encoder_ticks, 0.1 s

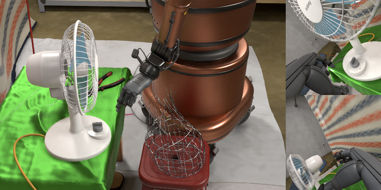R joints 33 74 20 88 79 47 -90, 540 -39 800, -13 96 -23, 99 15 9, 81, tips 13 -10 103, 18 89 104, 3 90 105, -11 90 102. L joints 42 83 1 96 -10 -61 -2, 464 331 561, 36 -9 -93, -79 -56 -25, 34, tips 13 -7 104, 12 -71 105, 5 -37 63, -8 -34 56. Torso joints 70. Camera 823 1322 1367, -32 -74 -59, -91 41 -2
2419,2895,2272,3047,2951,2583,1027,81,13,-10,103,18,89,104,3,90,105,-11,90,102,2521,2988,2057,3142,1929,1355,2021,34,13,-7,104,12,-71,105,5,-37,63,-8,-34,56,70

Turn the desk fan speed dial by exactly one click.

2419,2895,2271,3047,2950,2583,1027,81,13,-10,103,18,89,104,3,90,105,-11,90,102,2517,2994,2060,3119,1933,1380,2025,34,13,-7,104,13,-71,105,5,-37,63,-8,-34,55,70
